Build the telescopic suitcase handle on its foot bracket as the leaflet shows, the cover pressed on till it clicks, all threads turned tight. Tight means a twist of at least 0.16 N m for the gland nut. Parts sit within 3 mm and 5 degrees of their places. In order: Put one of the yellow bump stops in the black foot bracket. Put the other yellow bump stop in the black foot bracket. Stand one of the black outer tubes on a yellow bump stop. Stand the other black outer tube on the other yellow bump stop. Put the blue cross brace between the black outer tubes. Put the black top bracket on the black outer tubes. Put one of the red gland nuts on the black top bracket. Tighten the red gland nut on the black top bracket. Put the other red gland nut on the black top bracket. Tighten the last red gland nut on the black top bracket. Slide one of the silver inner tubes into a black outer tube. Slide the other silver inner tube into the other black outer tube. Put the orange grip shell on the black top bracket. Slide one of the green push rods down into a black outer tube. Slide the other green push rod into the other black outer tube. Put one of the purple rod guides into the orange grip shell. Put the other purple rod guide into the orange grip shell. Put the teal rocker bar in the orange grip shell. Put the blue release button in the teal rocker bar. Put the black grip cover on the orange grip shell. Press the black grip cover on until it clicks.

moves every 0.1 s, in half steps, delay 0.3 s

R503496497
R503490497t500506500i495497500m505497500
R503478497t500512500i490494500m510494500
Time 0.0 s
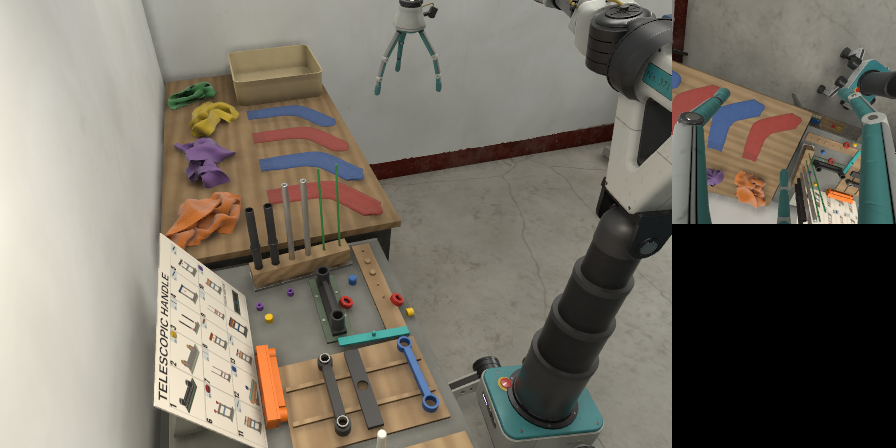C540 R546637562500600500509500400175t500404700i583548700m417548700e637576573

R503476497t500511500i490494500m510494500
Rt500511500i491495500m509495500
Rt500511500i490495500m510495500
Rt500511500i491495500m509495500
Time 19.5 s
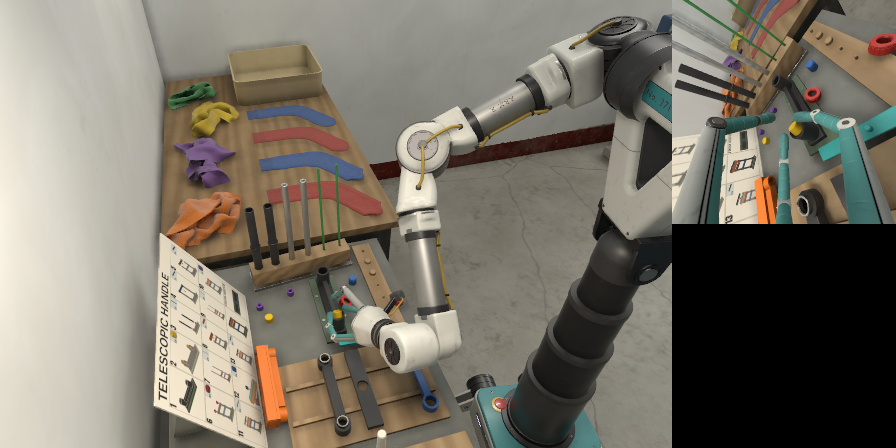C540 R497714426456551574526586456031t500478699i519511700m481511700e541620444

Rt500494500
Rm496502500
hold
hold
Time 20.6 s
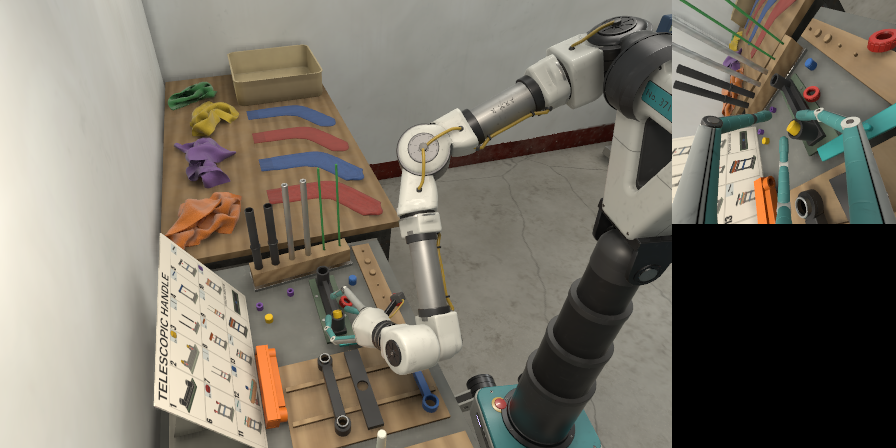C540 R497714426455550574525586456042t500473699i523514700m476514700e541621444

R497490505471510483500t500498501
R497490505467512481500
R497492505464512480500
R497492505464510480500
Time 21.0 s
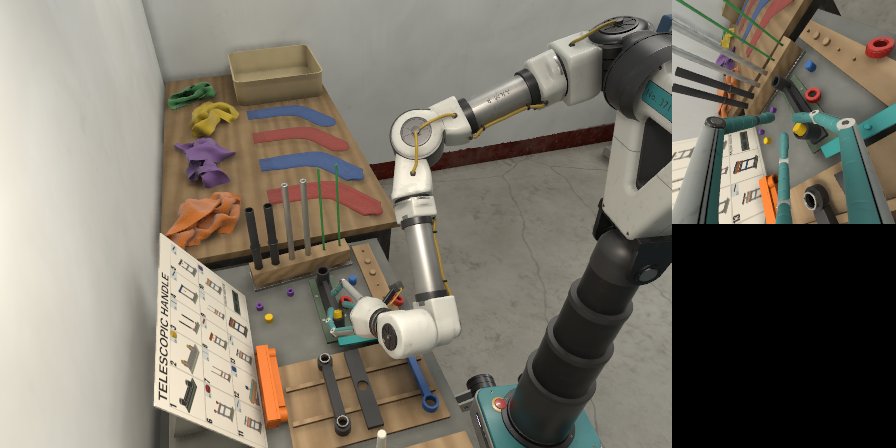C540 R497710426459558570528581449031t500477699i518511699m482511699e538616450

R498492507463510483500
R498492507463510483500
R498494507463512483500
R498494507463512483500
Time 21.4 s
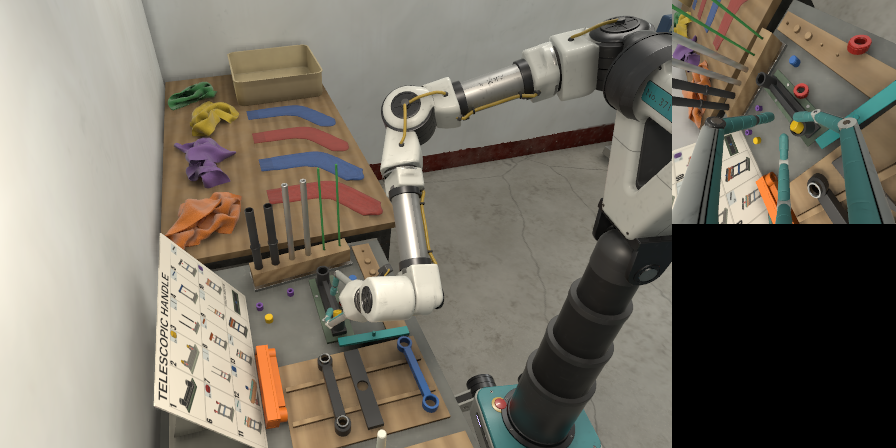C540 R497711427472577558532564430034t500476699i520511699m480511699e535610463

R499496508463510486500
R498496510462510487500e514490578
R499498508462510487500
R498496510463510486500
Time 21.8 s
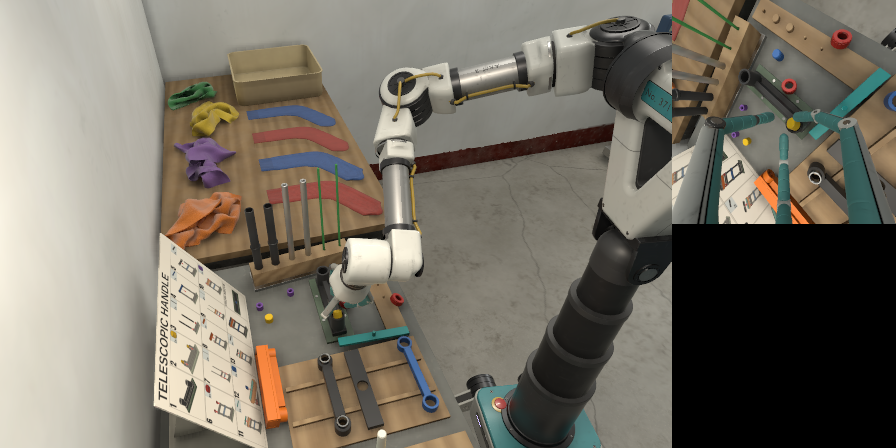C540 R497711427484590540532543416034t500476699i520511699m480511699e536608477

R499498508464510488500
R501498507470508491500
R501498504477506493500
R501498502483504495500
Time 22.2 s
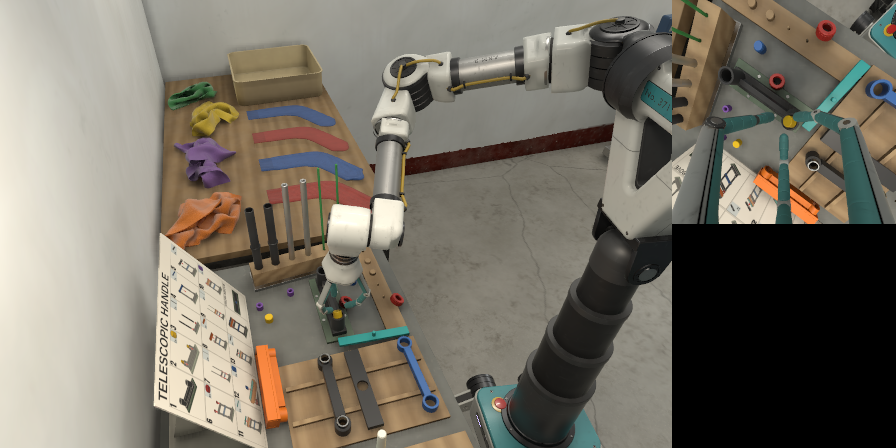C540 R497711427494598518529519406034t500476699i520511699m480511699e539606491

hold
R500500500496502498500
R502502499
hold
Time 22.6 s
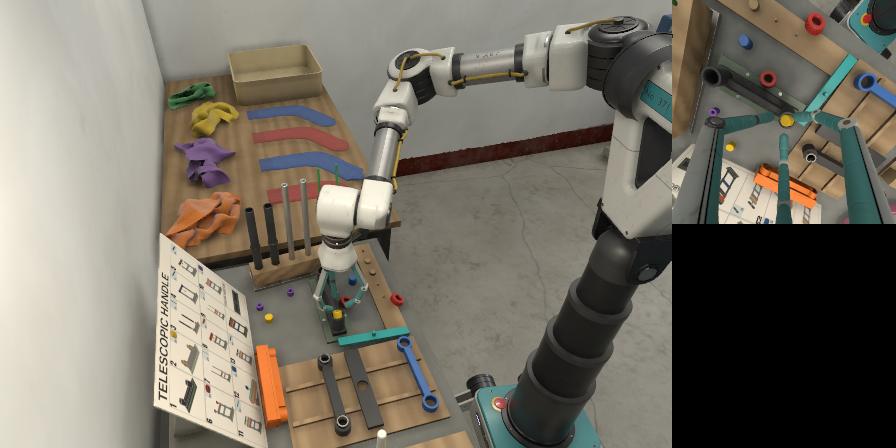C540 R497711428499600502526502403034t500476699i520511699m480511699e543607500

hold
hold
R500510500
R498522501
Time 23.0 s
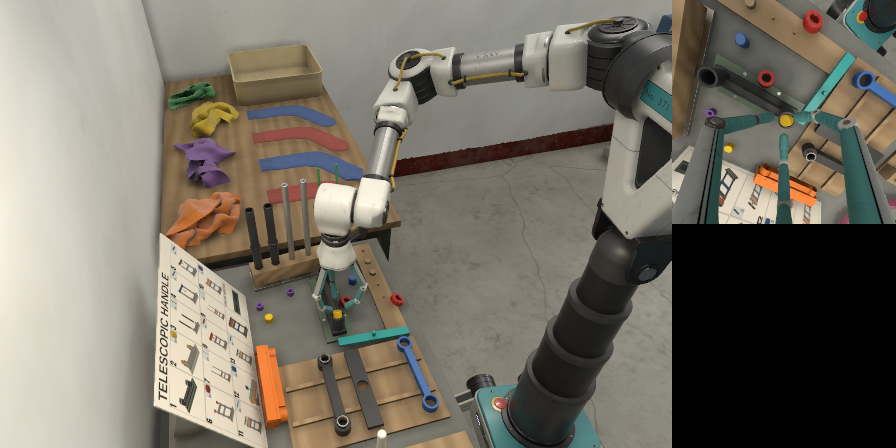C540 R497712428500600500525500403034t500476699i520511699m480511699e543607500

R500528500
R500524500
R502514499
hold
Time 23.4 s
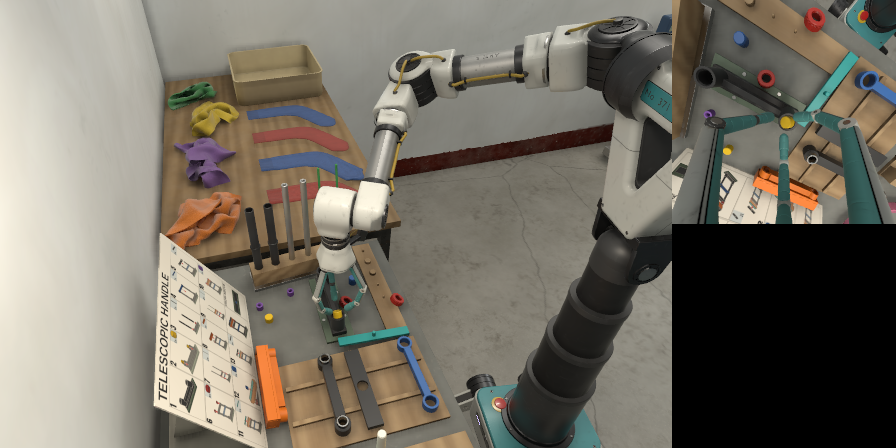C540 R497715428500600500525500403034t500476699i520511699m480511699e543608500

hold
Rt500502500i498499500m502499500
Rt500505500i496498500m504498500
Ri496498500m504498500
Rt500505500i496498500m501500500
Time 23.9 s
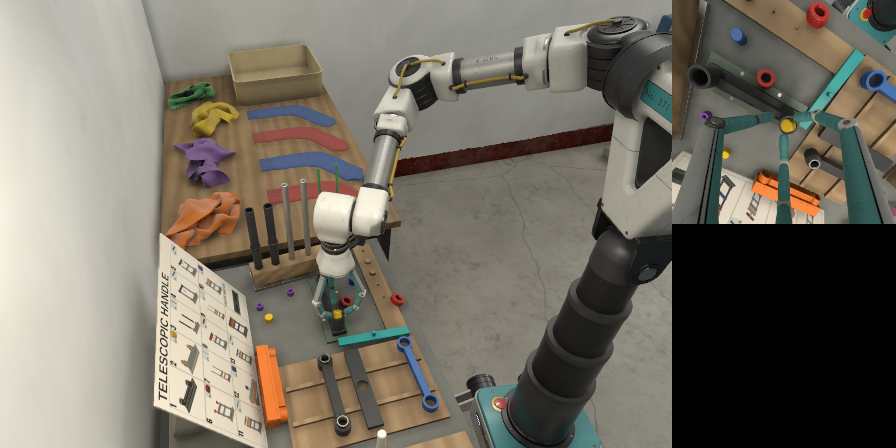C540 R497717428500600500525500403034t500476699i520511699m480511699e544610499

Rt500505500i500501500
Rt500502499i495497498m506497498
Rt500501499i495497498
Rt500502499i494496498m507496498
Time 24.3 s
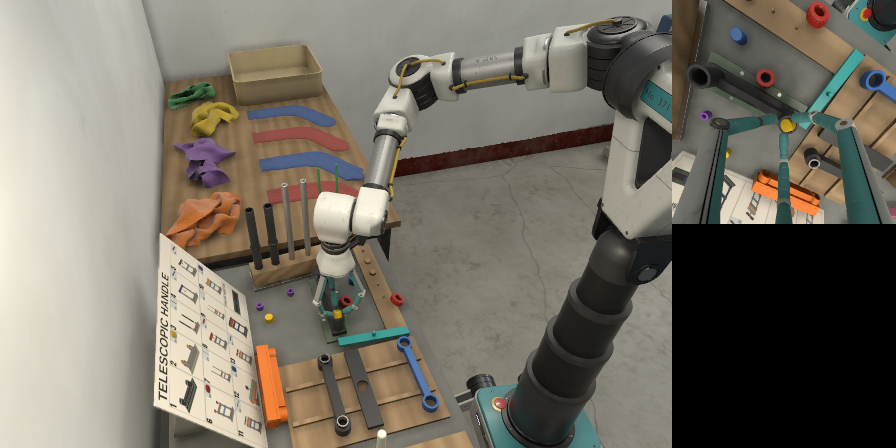C540 R497717428500600500525500403025t500483699i517510700m482510700e544610499

Ri495498499m505497499
hold
hold
hold
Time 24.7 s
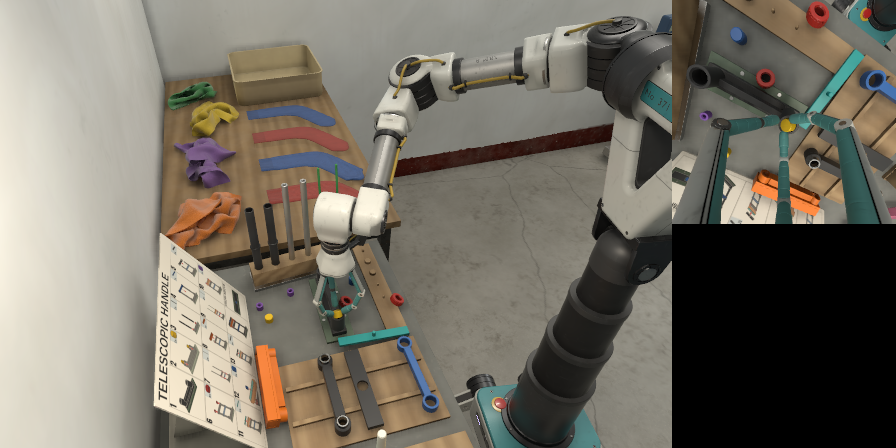C540 R497717428500600500525500403019t500486698i514508698m485508699e544610499

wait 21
Ri496498499
hold
hold
hold
hold
hold
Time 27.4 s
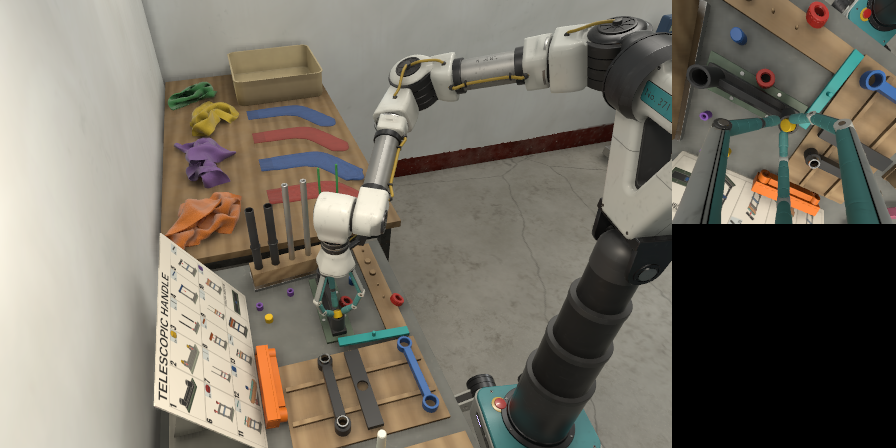C540 R497717428500600500525500403018t500487698i514507699m485508699e544610499

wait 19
R503496497501500502500
R503496497504500502500
R503494495511500504500
R504492492517500505500
R506492488525500508500
R506492485533500512500
R507494484538500513500e473494422
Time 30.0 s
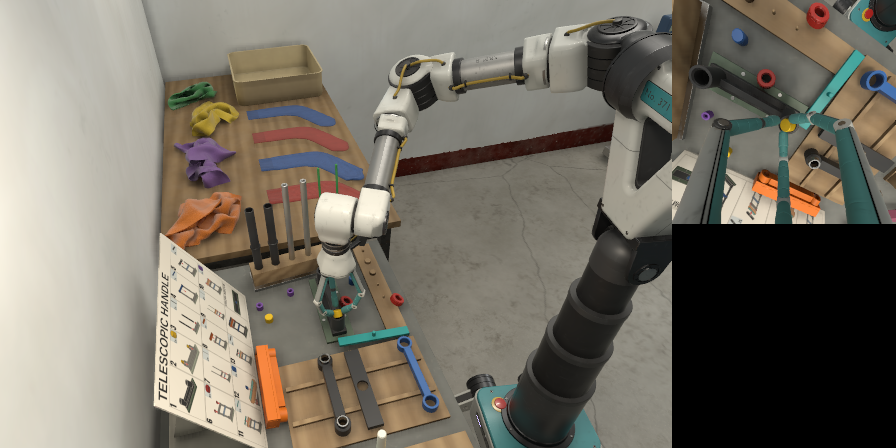C540 R497717428499600503525503403018t500487698i514507699m485507699e543610498

R506494482543500515500e474500408
R506496482543500515500e479504404
R507500484543500515500
R507502487541500513500
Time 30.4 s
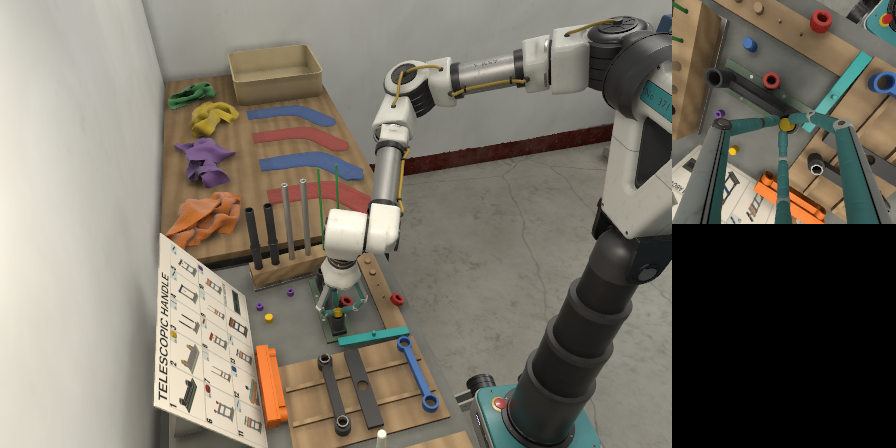C540 R497716427493598521524522405017t500487698i514506699m485507699e539610488

R507502487538500513500
R506502488534500511500
R504500489528500509500
R503500495518500506500
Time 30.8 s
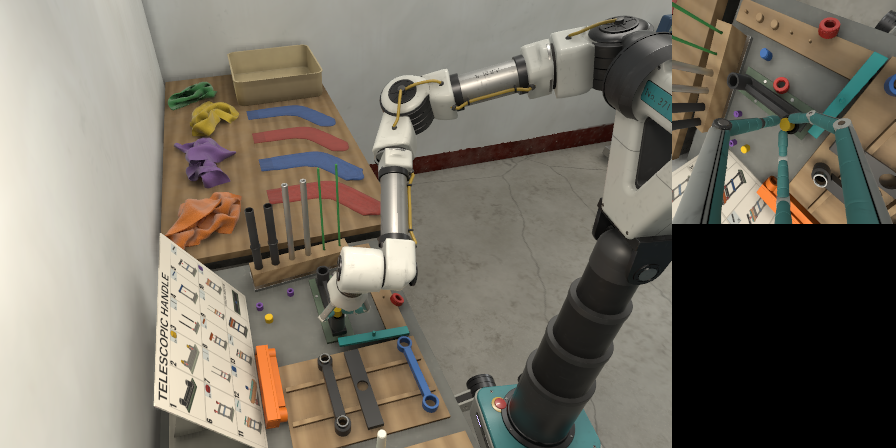C540 R497715426485588545521548415017t500487698i514506699m485507699e536611471

hold
R503500500504500502500
R503498497
hold
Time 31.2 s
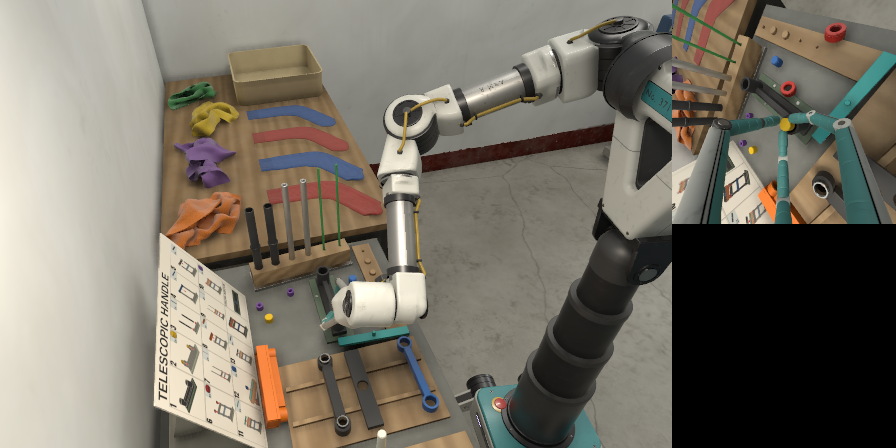C540 R497715425481577560518563425017t500487698i514506699m485507699e537614458

hold
hold
R502498499499500498500t500502499i494498498m507498498
R500496497496500495500t500506498i488495496m512495496
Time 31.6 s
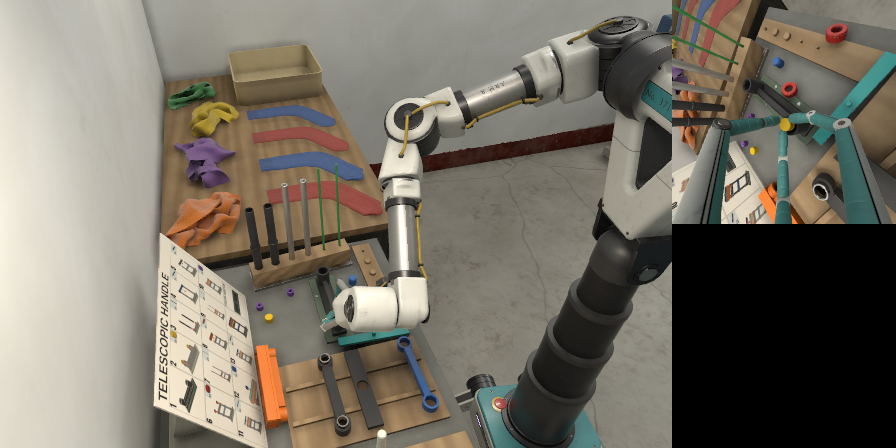C540 R498715426481576562518565426017t500487698i514506699m485507699e537615457

R499496498496500495500t500506498i487495496m513494496
R500498497496500495500t500504499m513495496
hold
R503502497
R502502499
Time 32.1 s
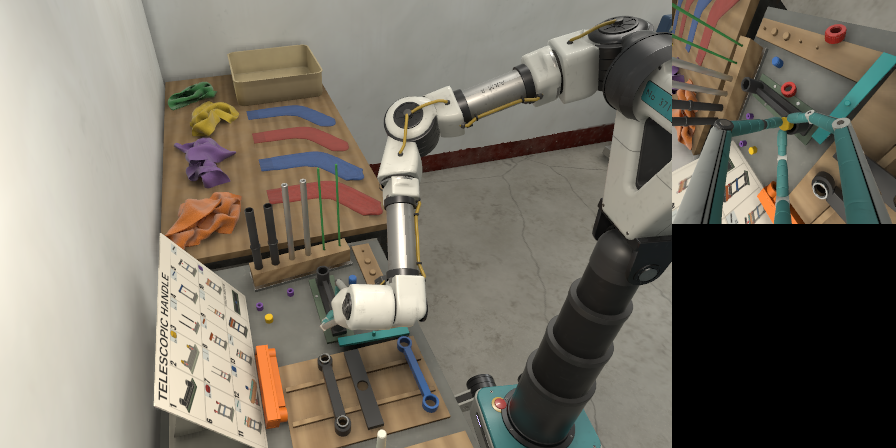C540 R497715425482578561519563425012t500492696i514504698m486504698e537614458

R502502499i491498497m509498497
Ri497499499m503499499
Rt500499500i501500500m499500500
Rt500498500i501501500m499501500
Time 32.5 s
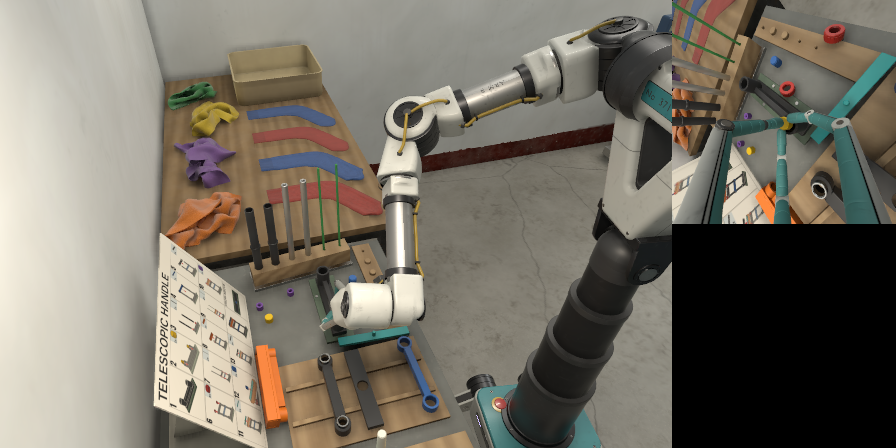C540 R497716425483578560520562424011t500493696i514504698m487503698e537615458

Rt500497500i501501500m499501500
Rt500497500i502502500m498502500
Rt500493501i504504500m496504500
Rt500488502i507507501m493507501
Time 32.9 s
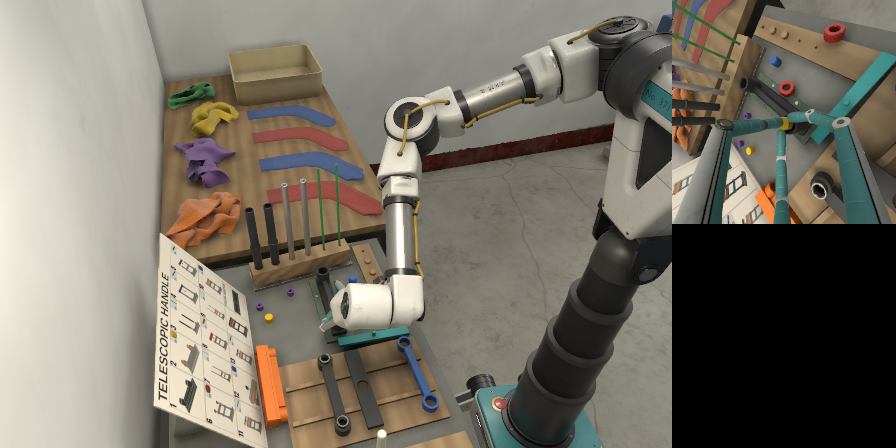C540 R497716425483578560520562424014t500492696i515504698m485504699e537615458

Rt500488503i505506501m495506501
Rt500492502m497504501
Rt500496501i501502500m499502500
hold
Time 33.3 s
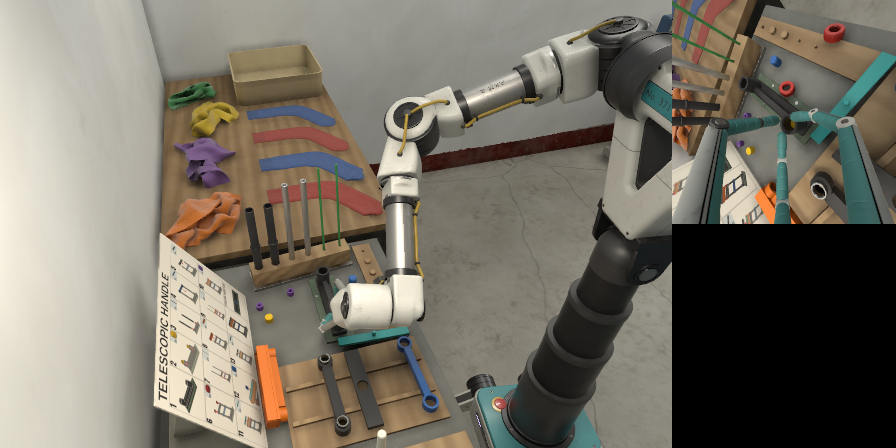C540 R497716425483578560520562424027t500483697i520509699m480508699e537615458

Rt500499500
Rt500499500m500501500
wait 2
R502480499t500501500i499500500m502499500
R496464501498498501500t500506498i494497498m507496498
R468458508489494499500t500502500i499499500m502499500
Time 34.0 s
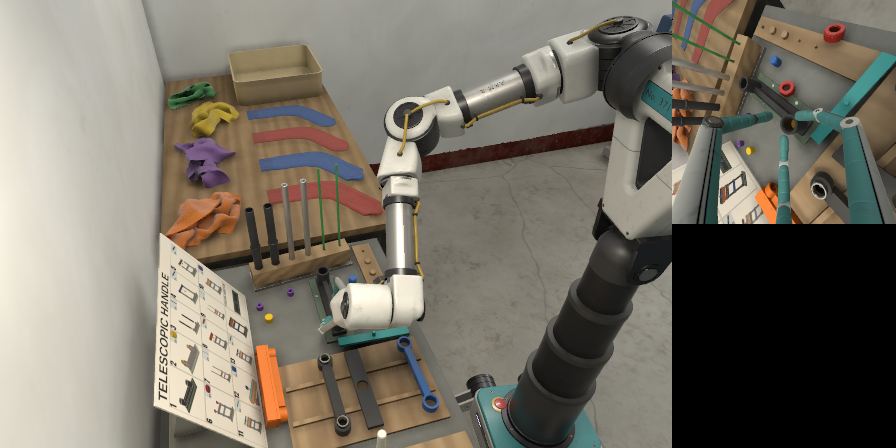C540 R497716425483578560520562424040t500474699i523513699m478513699e537615458

R435466519478488495500t500502500i498499500m502499500
R404474528468484489500t500505499i494496499m506496498e489460566
R391480531466480486500t500500501i500500501m498501501e494462566
R386480530463478486500e497470557
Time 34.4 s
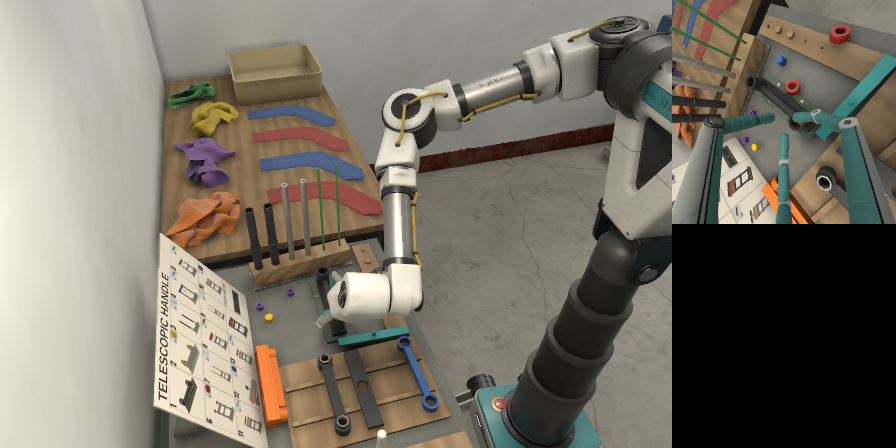C540 R494711426482581556522559422032t500477699i520511699m481511699e536612461

R386482530463478486500e499482544
R386484530465478485500t500499500m499501500e502490524
R393494530465478485500e500500503
R416520524466478484500e503522482
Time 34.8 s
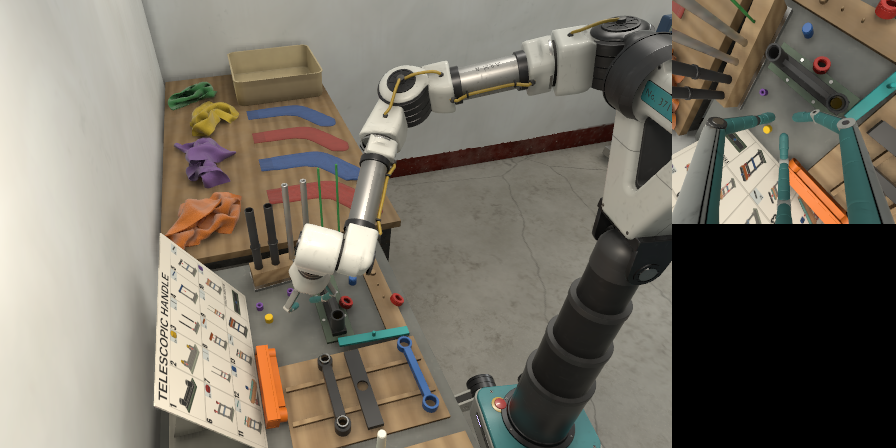C540 R474709430484592536536539415033t500477700i519511700m480511700e535605472

R444546517469480484500e507542461
R475564510473482486500e510554451
R491562505480486488500e512548442
R500548503488490494500e508540450
